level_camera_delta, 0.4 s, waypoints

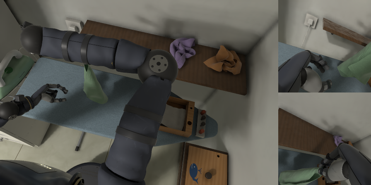R -153 557 423, 12 99 -1, 64 -7 76, 0, tips 16 39 125, 22 50 126, 7 49 127, -10 43 56, -22 42 51. L -299 800 397, 86 50 6, 7 1 -100, 25, tips 15 -27 124, 24 -67 125, 7 -67 126, -10 -40 66, -21 -39 60. Base. Camera 1833, 6 88 47, 100 -7 0

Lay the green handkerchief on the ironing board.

R500499503500505499500t502525489i498487495m497487493r500500500l501499500 L508497499500493496501t500500500i500500500m500500500r501500500l500501500 B500500500
